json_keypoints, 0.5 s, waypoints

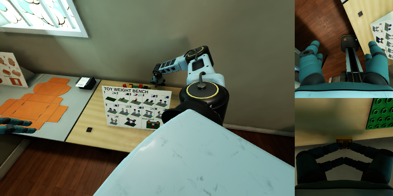R 413 -622 832, 13 -32 -94, 92 38 0, 20, tips 19 -17 109, 19 19 109, -19 5 107, -19 -5 107. L 458 152 1182, 0 0 -100, 0 -100 0, 112, tips 19 66 131, 19 -66 131, -19 -66 131, -19 66 131. Base. Head -52 54. Camera 99 -60 1484, 36 -46 -81, -79 -62 0
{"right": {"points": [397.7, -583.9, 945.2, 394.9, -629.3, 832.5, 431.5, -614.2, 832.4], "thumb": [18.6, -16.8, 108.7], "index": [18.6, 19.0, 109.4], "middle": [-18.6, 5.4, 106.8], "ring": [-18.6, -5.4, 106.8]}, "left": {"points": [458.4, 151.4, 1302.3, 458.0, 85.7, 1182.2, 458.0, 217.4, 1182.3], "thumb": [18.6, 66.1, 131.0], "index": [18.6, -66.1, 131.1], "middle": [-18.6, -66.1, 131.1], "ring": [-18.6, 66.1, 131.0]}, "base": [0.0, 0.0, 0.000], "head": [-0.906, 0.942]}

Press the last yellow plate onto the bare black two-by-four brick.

{"right": {"points": [392.6, -527.6, 1024.2, 426.2, -554.0, 911.3, 435.5, -530.9, 911.4], "thumb": [18.6, -9.8, 103.7], "index": [18.6, 6.3, 101.1], "middle": [-18.6, -1.6, 101.0], "ring": [-18.6, 1.7, 100.9]}, "left": {"points": [457.8, 151.9, 1302.4, 457.5, 86.1, 1182.4, 457.5, 217.8, 1182.5]}, "base": [0.0, 0.1, 0.000], "head": [-0.904, 0.941]}
